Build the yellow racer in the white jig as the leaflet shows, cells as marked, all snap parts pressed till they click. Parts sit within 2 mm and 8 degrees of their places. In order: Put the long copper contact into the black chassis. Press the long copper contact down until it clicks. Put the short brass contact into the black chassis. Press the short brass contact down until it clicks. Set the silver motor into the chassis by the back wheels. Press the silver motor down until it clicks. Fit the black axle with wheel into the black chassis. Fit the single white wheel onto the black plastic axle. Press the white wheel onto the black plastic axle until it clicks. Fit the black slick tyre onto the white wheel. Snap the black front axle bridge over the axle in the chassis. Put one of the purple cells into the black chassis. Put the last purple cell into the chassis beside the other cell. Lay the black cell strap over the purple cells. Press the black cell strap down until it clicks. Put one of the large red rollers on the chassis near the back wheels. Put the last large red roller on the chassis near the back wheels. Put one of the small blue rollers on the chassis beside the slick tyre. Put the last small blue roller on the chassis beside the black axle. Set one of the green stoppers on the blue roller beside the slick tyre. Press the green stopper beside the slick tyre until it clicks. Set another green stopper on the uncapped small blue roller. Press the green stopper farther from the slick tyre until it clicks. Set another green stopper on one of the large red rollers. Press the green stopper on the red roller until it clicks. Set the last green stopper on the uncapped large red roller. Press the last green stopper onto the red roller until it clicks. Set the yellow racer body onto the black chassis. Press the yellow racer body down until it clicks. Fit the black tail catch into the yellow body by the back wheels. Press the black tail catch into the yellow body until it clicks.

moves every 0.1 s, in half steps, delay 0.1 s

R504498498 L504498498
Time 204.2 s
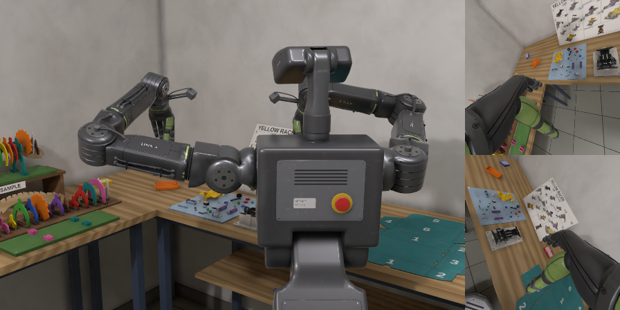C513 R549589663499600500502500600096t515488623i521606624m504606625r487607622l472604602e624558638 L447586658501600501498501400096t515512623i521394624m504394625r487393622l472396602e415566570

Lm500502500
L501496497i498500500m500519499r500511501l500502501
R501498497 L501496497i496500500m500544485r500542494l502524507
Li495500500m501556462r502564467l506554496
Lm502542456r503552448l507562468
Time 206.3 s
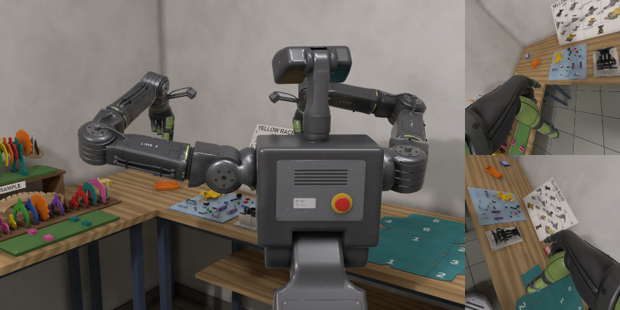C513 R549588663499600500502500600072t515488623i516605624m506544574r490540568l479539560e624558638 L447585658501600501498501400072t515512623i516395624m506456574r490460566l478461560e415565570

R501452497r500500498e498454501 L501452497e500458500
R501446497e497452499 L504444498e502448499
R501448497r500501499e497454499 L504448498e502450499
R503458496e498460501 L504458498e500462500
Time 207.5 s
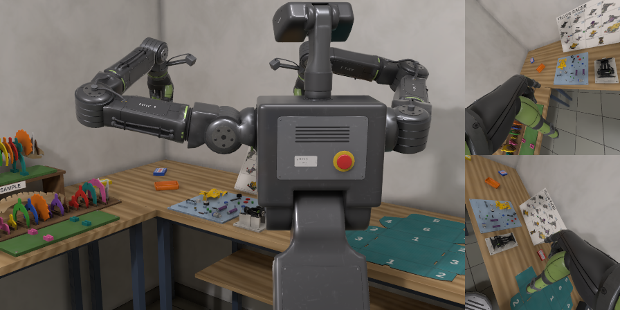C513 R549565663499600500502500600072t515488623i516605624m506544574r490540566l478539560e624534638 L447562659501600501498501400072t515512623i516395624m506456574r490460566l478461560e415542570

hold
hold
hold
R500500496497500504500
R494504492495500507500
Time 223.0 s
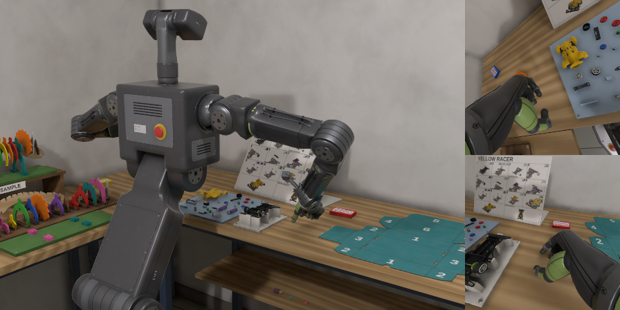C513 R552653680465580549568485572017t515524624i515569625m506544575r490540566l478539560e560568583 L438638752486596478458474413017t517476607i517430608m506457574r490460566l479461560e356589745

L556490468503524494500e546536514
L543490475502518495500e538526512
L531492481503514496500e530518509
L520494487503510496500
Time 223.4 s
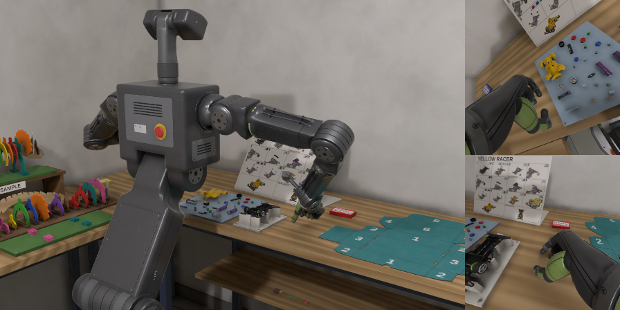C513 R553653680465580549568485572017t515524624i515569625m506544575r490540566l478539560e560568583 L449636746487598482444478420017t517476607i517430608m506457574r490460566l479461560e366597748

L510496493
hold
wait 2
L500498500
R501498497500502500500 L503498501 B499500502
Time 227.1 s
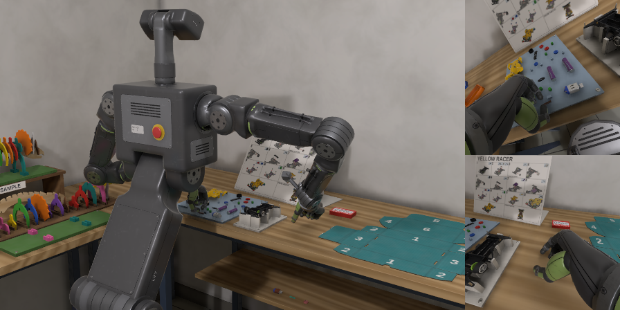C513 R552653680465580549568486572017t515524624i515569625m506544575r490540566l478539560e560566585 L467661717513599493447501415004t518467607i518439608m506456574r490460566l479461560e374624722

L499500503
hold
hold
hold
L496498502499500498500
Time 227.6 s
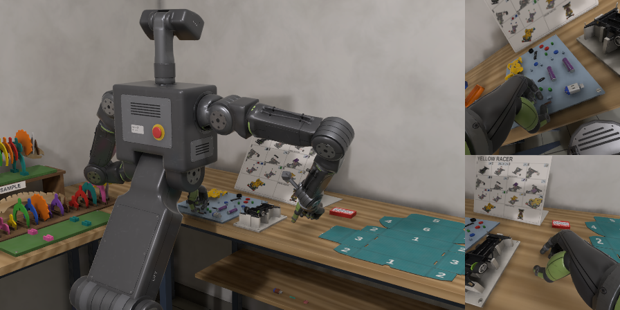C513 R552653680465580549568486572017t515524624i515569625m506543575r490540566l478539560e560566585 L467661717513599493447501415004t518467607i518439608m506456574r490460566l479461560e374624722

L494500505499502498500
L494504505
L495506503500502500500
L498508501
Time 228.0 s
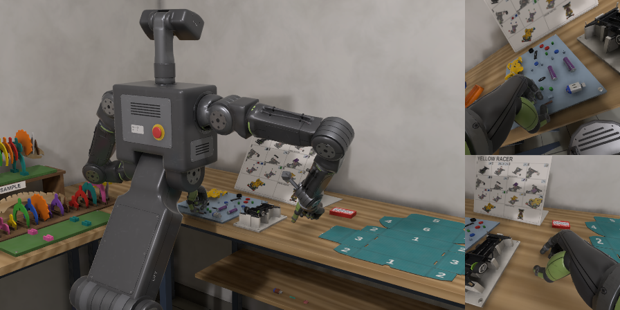C513 R552653680465580549568486572017t515524624i515569625m506544575r490540566l478539560e560566585 L466662718514599492446501416004t518467607i518439608m506456574r490460566l479461560e372623723

L498508501
L498506501
L498504501
hold
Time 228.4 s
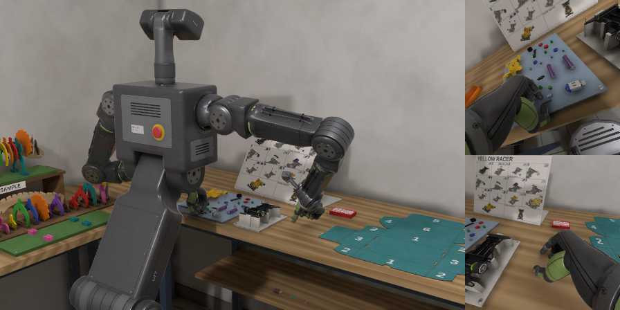C513 R552653680465580549568486572017t515524624i515569625m506544575r490540566l478539560e560566585 L466663718514599492446501416004t518467607i518439608m506456574r490460566l479461560e372622722

L498498501
Lt500501500
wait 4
Lt500495500i501505500
L497500499
Li501505500
Li500505500
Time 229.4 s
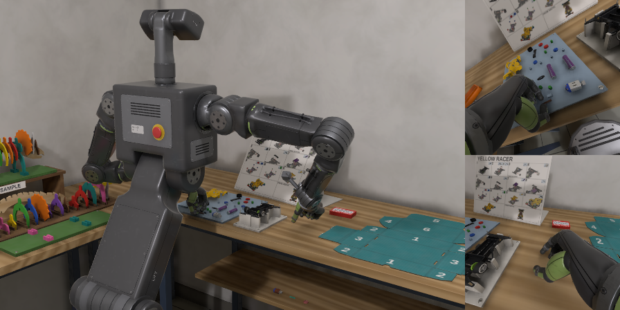C513 R552653680465580549568486572017t515524624i515569625m506544575r490540566l478539560e560566585 L466663718514599492446501416000t518464607i519443608m506456574r490460566l479461560e372623722

Li500505500
Lt500499500
Lt500498500
Lt500499499i500501499
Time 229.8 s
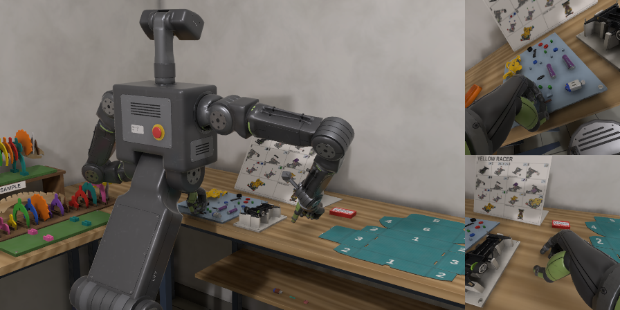C513 R552653680465580549568486572017t515524624i515569625m506544575r490540566l478539560e560566585 L466663718514599492446501416000t518463607i519447608m506456574r490460566l479461560e372623722

Lt500497498i501504498m500500498r500500497l500500498
Lm500500497
Lt500496498i501505497m500500497r500500497l501500497
Lm500500497r500500497l501499497
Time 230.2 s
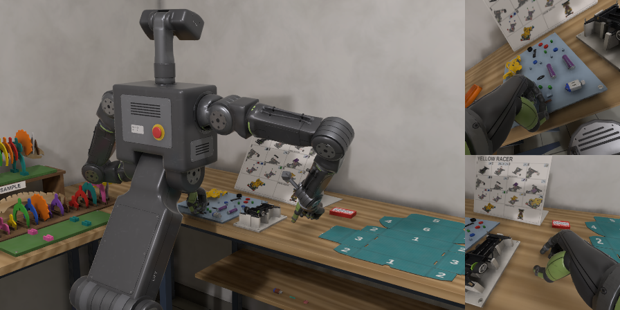C513 R552653680465580549568486572017t515524624i515569625m506544575r490540566l478539560e560566585 L466663718514599492446501416000t518462606i519448608m506456572r490460564l479461558e372623722

L500492500m500500497r500500497
L500482500m500500497r500500497l500500498
L515474499t501495498m500500497r500500497l500500498
L537470497
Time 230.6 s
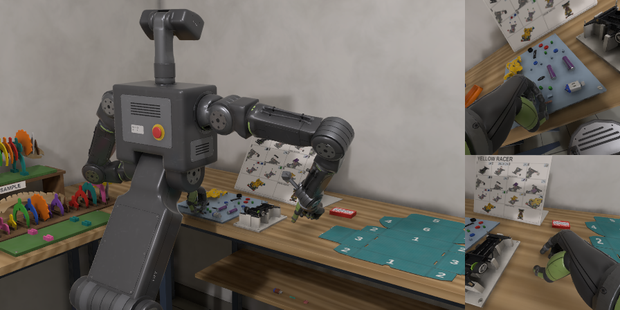C513 R552653680465580549568486572017t515524624i515569625m506544575r490540566l478539560e560566585 L466662718514599492446501416000t517462606i519448608m507456569r490460561l479460555e372623722

L562472492499502498500m500500497r500499497l500499498
L582478488
L595480486500504500500m500500497l500499498e608526495
L600478484e615518496
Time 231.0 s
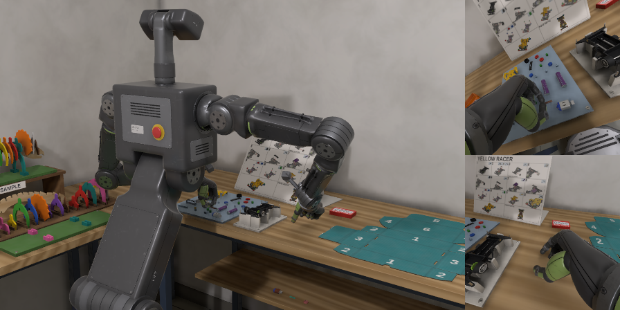C513 R552653680465580549568486572017t515524624i515569625m506544575r490540566l478539560e560566585 L479656716515599492445501416000t517462606i519448608m507456565r490459558l479459553e387628721

L601478485499504498500m500499498r499499499e613510491
L601478485e607500489
L599476486499502498500
L596476486499504498500r500498499l500499499
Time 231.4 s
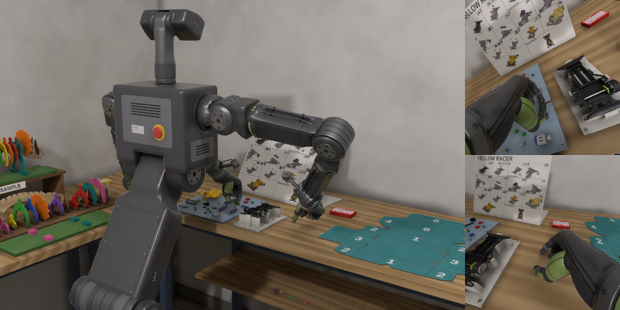C513 R553653680465580548568486572017t515524624i515569625m506543575r490540566l478539560e561566585 L502652712514599491443501418000t517462606i519448608m507455563r490458557l478459552e411631719

L586482487
L573486489e572476500
L550496492e550474519
L529506496499502498500e529478521
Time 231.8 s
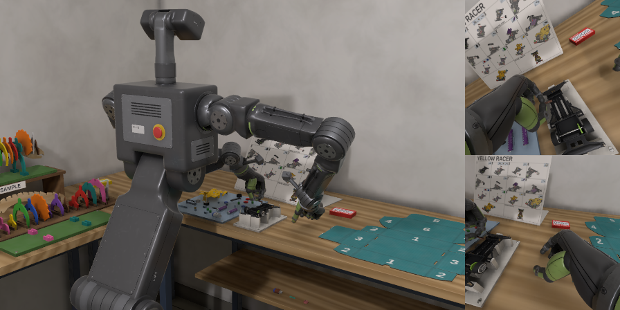C513 R553653680465580549568486572017t515524624i515569625m506544575r490540566l478539560e561566585 L522648709514599491441501419000t517462606i519448608m507455563r490457556l478458551e431627717

L512506501e514488513
L501500502
hold
hold
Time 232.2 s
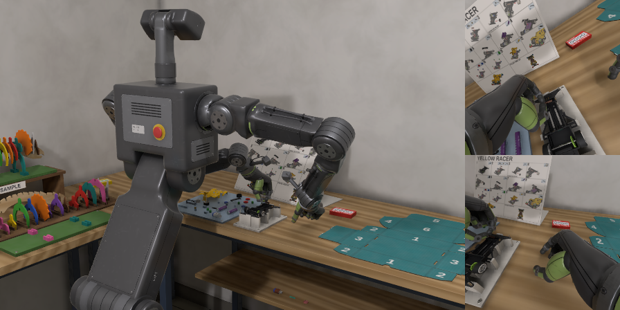C513 R553653680465580548568486572017t515524624i515569625m506544575r490540566l478539560e561566585 L526649709514598490441501420000t517462606i519448608m507455563r490457556l478458551e434624720

L497498499
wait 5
L496496497
hold
L497498499
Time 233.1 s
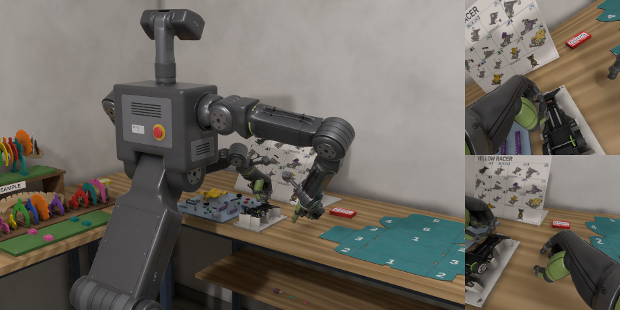C513 R553653680465580549568486572017t515524624i515569625m506544575r490540566l478539560e560566585 L526649708515598490441501419000t517462606i519448608m507455563r490457556l478458551e434624720

hold
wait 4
L498498501498494501500e507496501
L498498501493484499500e512492505
L498500501493482499500e511490508
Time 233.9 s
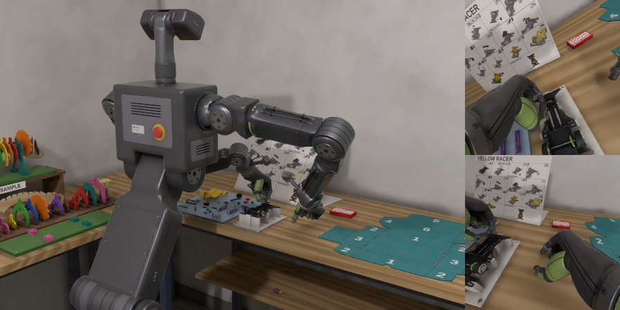C513 R553653680465580549568486572017t515524624i515569625m506543575r490540566l478539560e560566585 L526649709515598489443499417000t517462606i519448608m507455563r490457556l478458551e435624720

L496504502496490500500e507492510
L497506499e504492512
L498506501e502492512
L498504501e504492512
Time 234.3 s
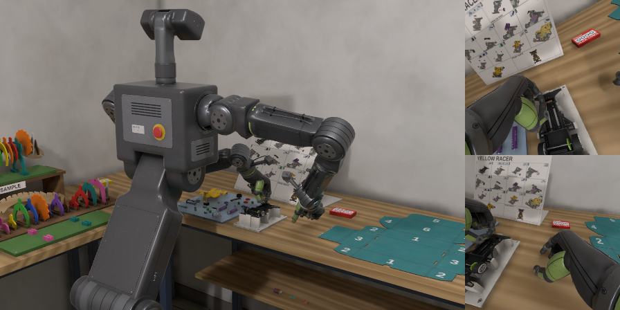C513 R553653680465580549568486572017t515524624i515569625m506544575r490540566l478539560e561566585 L526651709516598487449497414000t517462606i519448608m507455563r490457556l478458551e436622722

L497504499e504492512
Le505490513
L497498499e503502496
hold
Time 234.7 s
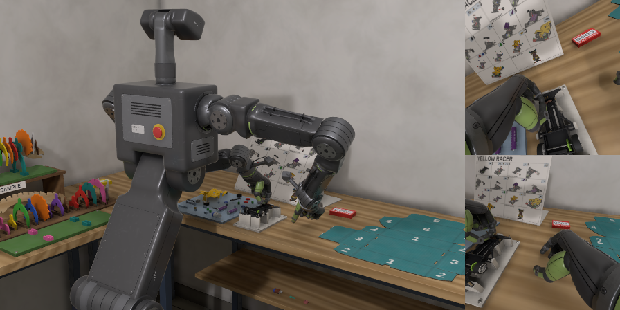C513 R553653680465580549568486572017t515524624i515569625m506544575r490540566l478539560e561566585 L526651709516598487449497414000t517462606i519448608m507455563r490457556l478458551e436620725

hold
hold
hold
hold
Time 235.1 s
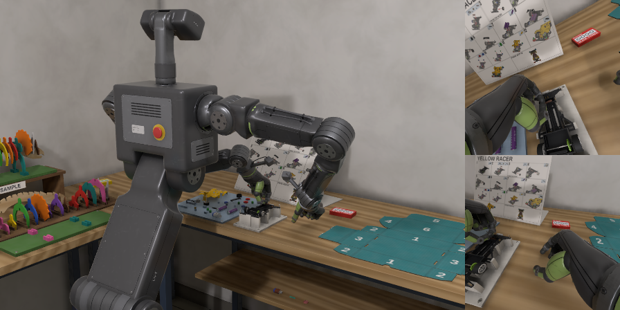C513 R553653680465580549568486572017t515524624i515569625m506543575r490540566l478539560e561566585 L526651709515598487449497414000t517462606i519448608m507455563r490457556l478458551e436621724

hold
L497502499
L498506501e502494508
L498508501e505490513
L496510500500498500500e504492512
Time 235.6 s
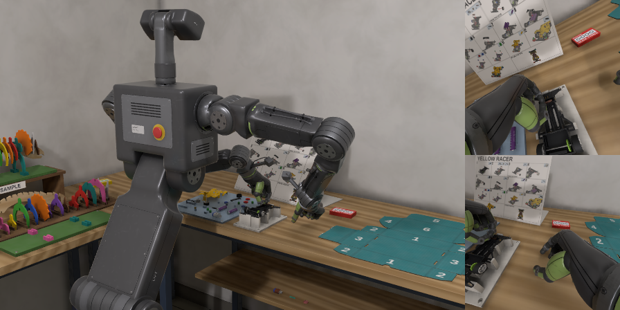C513 R552653680465580549568486572017t515524624i515569625m506544575r490540566l478539560e561566585 L526652709516598487449497414000t518462606i519448608m507455563r490457556l478458551e436620725

L496514500e500496504
L496516500
L496520500
L496522500
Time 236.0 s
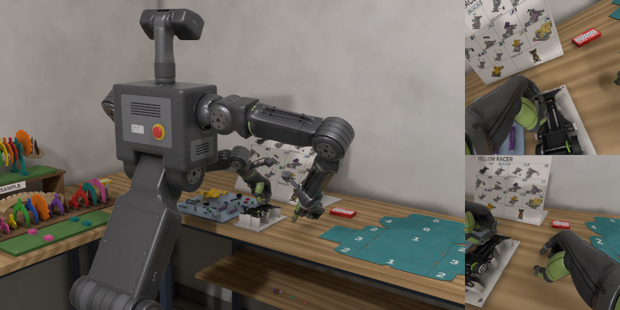C513 R552653680465580549568486572017t515524624i515569625m506544575r490540566l478539560e561566585 L526652709517598487449497414000t518462605i519448607m507455563r490457556l478458551e437619727

L496522500
hold
L496522500
hold
L496520500
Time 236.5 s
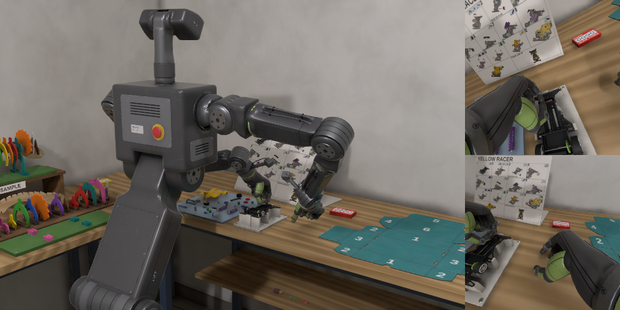C513 R552653680465580549568486572017t515524624i515569625m506544575r490540566l478539560e560566585 L526652709517598487449498414000t518463605i519448606m507455563r490457556l478458551e437619727

L496510500
L494502501
L496502500498496501500
L497504499500494500500
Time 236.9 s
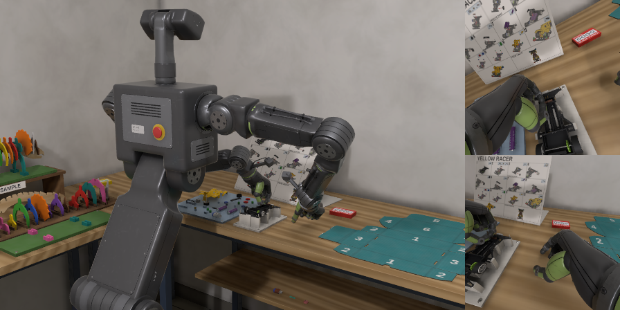C513 R553653680465580549568486572017t515524624i515569625m506543575r490540566l478539560e560566585 L526652709516598487450497414000t518462606i519448607m507455563r490457556l478458551e437619727

L494506501500502500500
L493506504500512500500
L495506503501506502500
L496506502499498503500
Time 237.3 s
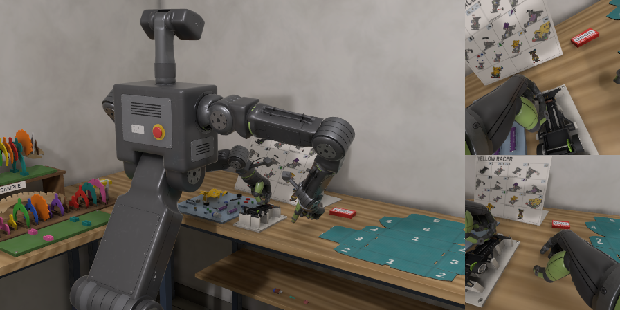C513 R552653680465580549568486572017t515524624i515569625m506544575r490540566l478539560e560566585 L526652709516598487447497415000t518462606i519448607m507455563r490457556l478458551e436619727

L498506501498504501500
L499506503500510500500
L498506501500502500500
L495506498500490500500
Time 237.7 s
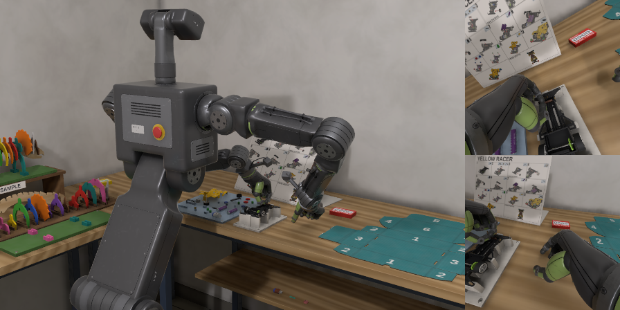C513 R552653680465580549568486572017t515524624i515569625m506543575r490540566l478539560e561566585 L526652709516598486445497417000t518462606i519448607m507455563r490457556l478458551e436619728

L494506497501482502500
L494506497499482503500
L495506498498496501500
L496506500500510500500
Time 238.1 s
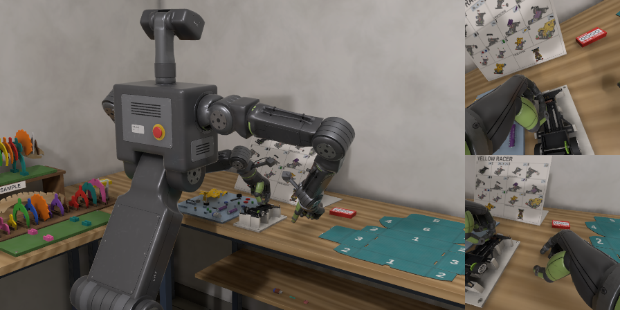C513 R553653680465580549568486572017t515524624i515569625m506544575r490540566l478539560e561566585 L526652709517598488454497411000t518462606i519448607m507455563r490457556l478458551e437620725

L496506502500510500500
hold
hold
hold
L496508500
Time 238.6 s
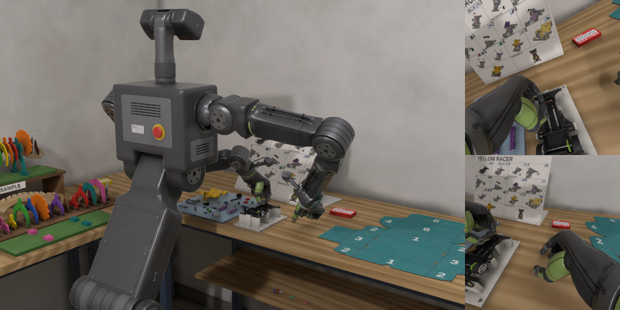C513 R552653680465580549568486572017t515524624i515569625m506544575r490540566l478539560e561566585 L526652709517598487449497414000t518462606i519448607m507455563r490457556l478458551e436620726

L496510500
L496514500
L496518500
L496522500
L496524500
L496528500
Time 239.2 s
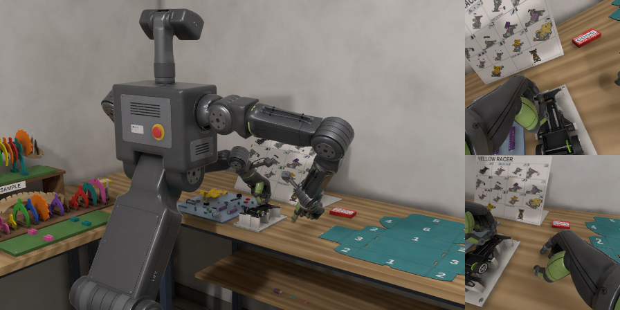C513 R552653680465580549568486572017t515524624i515569625m506543575r490540566l478539560e560566585 L526652709518598487449498414000t518462605i519448606m507455563r490457556l478458551e436620726

L496532500
L496536500
L496538500
hold
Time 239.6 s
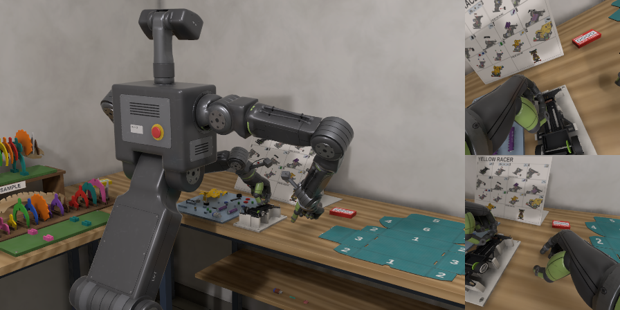C513 R552653679465580549568485572017t515524624i515569625m506543575r490540566l478539560e561566585 L526653709518598487449498414000t518463604i519448605m507455563r490457556l478458551e436620726

hold
L494528501t500497500i500502500
L492520502t500500501i500501500
L492518502t500502500i500498500
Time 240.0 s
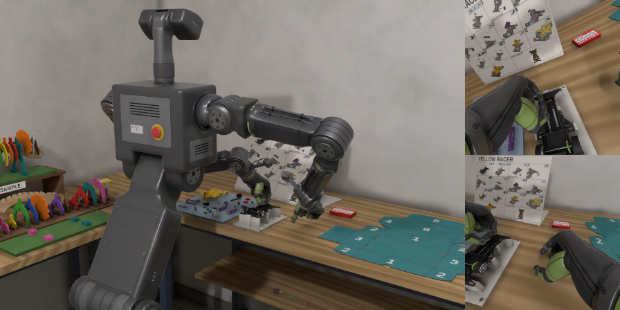C513 R552653679465580549568486572017t515524624i515569625m506544575r490540566l478539560e560566585 L526653709518598487449498414000t518463604i520448605m507455563r490457556l478458551e436620726

L492516502t500505501i499496501
L494510501t500504501i499496501
L494504501
L494492501t500500501i499495503
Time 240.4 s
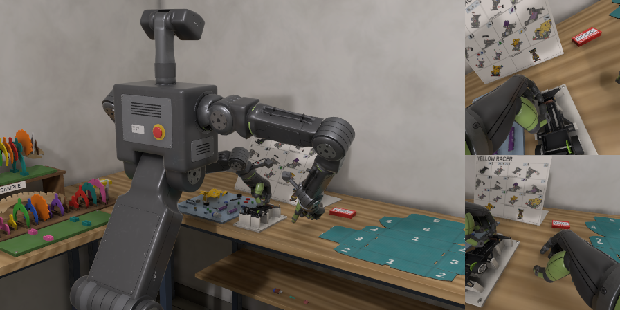C513 R553653680465580549568486572017t515524624i515569625m506544575r490540566l478539560e561566585 L526653709517598487449497414001t518467604i520447602m507455563r490457556l478458551e436620726

L494484501i499495503
L498480501i499495502m500500502r500501501l500501501
L498482501t499500501m500501506r500501502
Lt499501501i499497502r500502506l501502505
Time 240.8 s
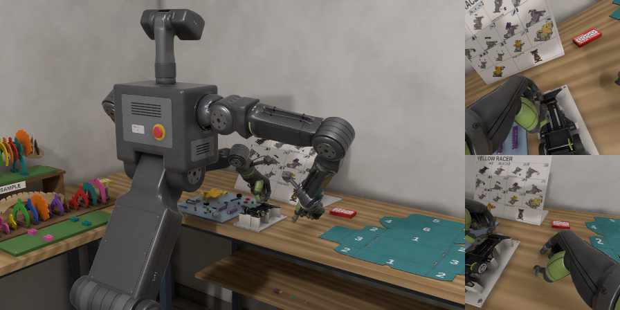C513 R553653680465580548568486572017t515524624i515569625m506544575r490540566l478539560e561566585 L525650709516598487449497414003t518466605i519441606m507455564r490457556l478458551e436620726

L497494499m500500506r500501504l501501504
Lt500501501m500500506r500502507l501501506
hold
Lr500501504l500501504
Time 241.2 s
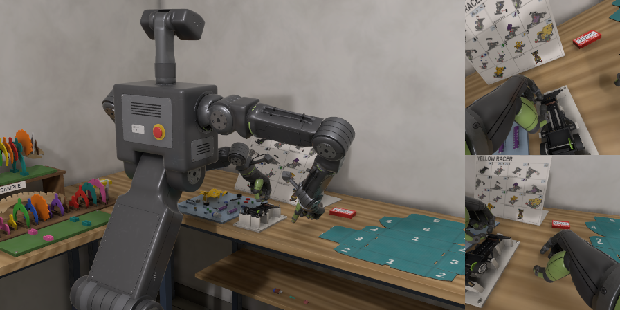C513 R553653680465580549568486572017t515524624i515569625m506544575r490540566l478539560e561566585 L525649709516598487449497414005t517467606i518439608m507456572r490459563l479460557e436620726

Li500499500r500500502l500500502
L499498498t500495500i501505500l500500501e507494505
L503498496e511490508
L503498494m500500501e514490504
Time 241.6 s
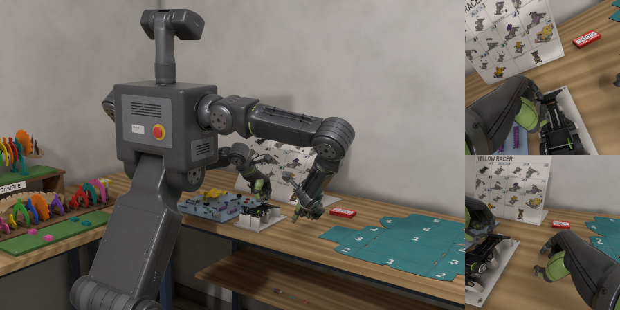C513 R553653680465580549568486572017t515524624i515569625m506543575r490540566l478539560e560566585 L526649709516598487450497414002t518465606i518441608m507456573r490460566l478461559e437619727

L504500491i500505500e514490501
L506498490i500505500e514490501
L506498490t500499500i500505500e515490503
L503500494t500498500e514490504
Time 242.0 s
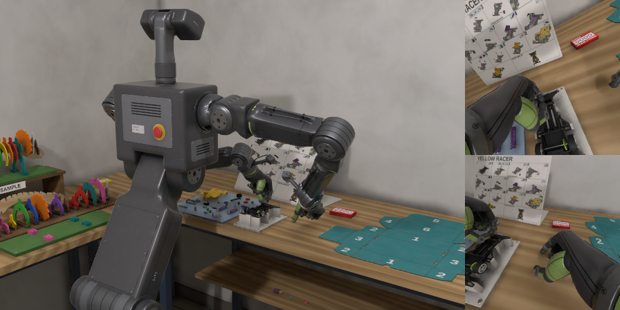C513 R553653680465580549568486572017t515524624i515569625m506544575r490540566l478539560e560566585 L527650707516598487449497414000t518462606i519447608m507456574r490460566l478461559e439617728

L503500496t500496500e510488506
L501500497t500496500e508488507
L497502499t500499499i500502499e507490510
L496502500t501498498i501504498m500500498r500500498l501500498e506490511
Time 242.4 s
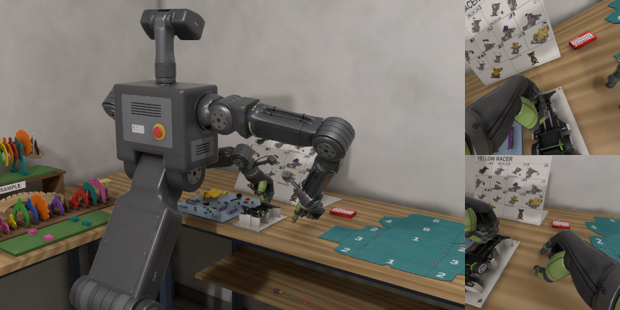C513 R553653680465580549568486572017t515524624i515569625m506544575r490540566l478539560e561566585 L528650706516598487449496414000t517460607i519448608m507456574r490460566l478461559e441615729

L497502499m500500497r500500497e506488508
L498502501t500498499m500500497r500500497l501500497e506488508
L498502501m500500497r500500497e506490508
L497502499m500500497r500499498l500499498e506490508
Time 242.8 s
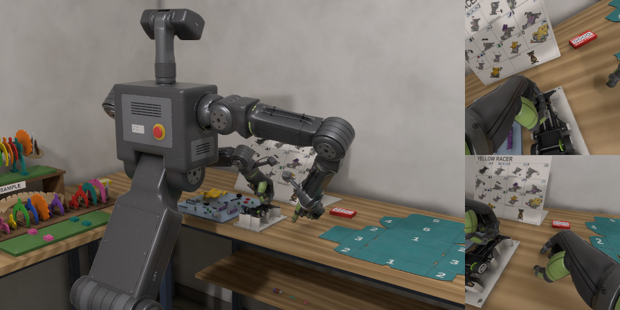C513 R553653680465580549568486572017t515524624i515569625m506543575r490540566l478539560e561566585 L528651706516598487449496414000t518460606i520449608m507456571r490460563l479461557e442612732

L497502499r500499498e506488508
L498502501e506488508
Li500502499e507490505
L497500499
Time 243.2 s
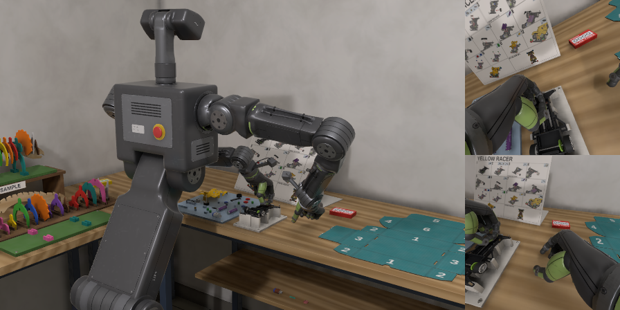C513 R553653680465580549568486572017t515524624i515569625m506544575r490540566l478539560e561566585 L528652706516598487449496414000t517460606i520449608m507456569r490459561l479460555e443610734

L497498499t501496498i501504498
Lt501490494i502510493
Lt502484490i503514489m500500498r500499498l500500498
Li503515489m500500497r500500497
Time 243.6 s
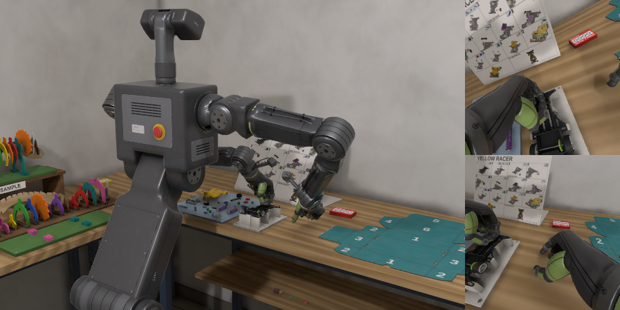C513 R553653680465580548568486572017t515524624i515569625m506544575r490540566l478539560e561566585 L528652706516598486449496414000t518460606i520449608m507456569r490459561l479460555e443609734

hold
Lm500500497r500499497l500499498
Lt503485490i503513489m500500497l500499498
Lt502490493i502509493r500499497l500499498
L497500499t501495496i501504496m500500497l500499498
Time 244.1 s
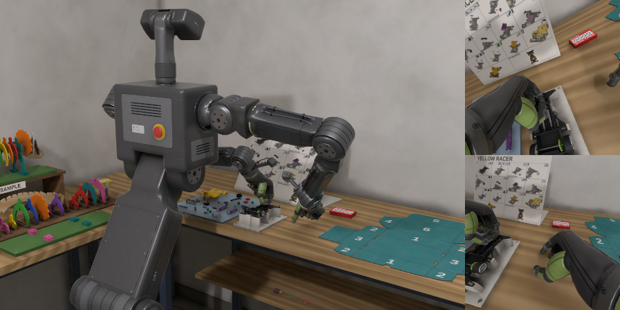C513 R553653680465580549568486572017t515524624i515569625m506544575r490540566l478539560e561566585 L528652706516598486449496414000t517459606i519450607m507456564r490458557l478459552e443609734

L496502500t500500499i500499499r499499498l500499498
L496502500t500501500m500499500r499499500l501500500
L495502503t501495498i501504497m500499503r500500503l501501502
L495502503t502489494i503511493
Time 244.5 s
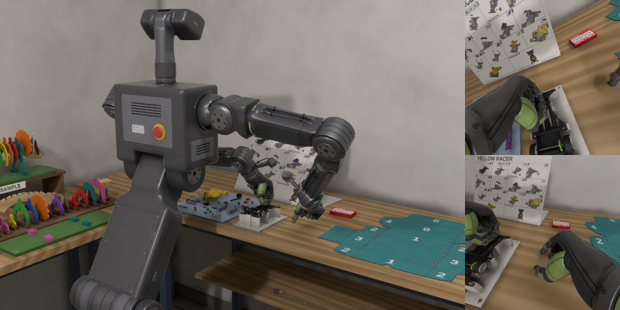C513 R553653680465580549568486572017t515524624i515569625m506544575r490540566l478539560e561566585 L528653706516598486449496414000t517460604i519448607m507456562r490457555l478458550e443609734

Lt503483489i504516488r500500502
L496502500i504516489m500500499r499500499
Lt503483490l500500499
Li504516489r500499498
